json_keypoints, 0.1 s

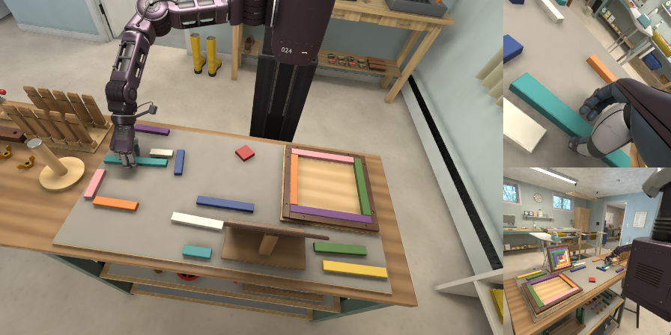R 525 -463 33, -1 0 -100, 100 9 -1, 31, tips 13 18 105, 20 61 106, 5 61 105, -9 34 55, -18 33 50. Base. Camera 957 -102 665, -59 1 -81, -11 99 9
{"arm": {"points": [525.6, -463.2, 153.5, 499.5, -465.3, 33.6, 550.3, -460.5, 33.3], "thumb": [12.7, 17.5, 104.7], "index": [19.7, 61.3, 105.5], "middle": [5.0, 60.9, 105.0], "ring": [-8.6, 34.1, 55.1], "little": [-18.1, 32.7, 49.6]}, "base": [0.0, 0.0, 0.000]}

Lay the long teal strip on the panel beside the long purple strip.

{"arm": {"points": [525.3, -463.2, 149.3, 499.3, -465.4, 29.4, 550.0, -460.6, 29.2], "thumb": [12.6, 17.8, 104.7], "index": [19.7, 61.4, 105.5], "middle": [5.8, 60.9, 104.9], "ring": [-8.6, 34.1, 54.7], "little": [-17.4, 32.5, 49.2]}, "base": [0.1, 0.0, 0.000]}
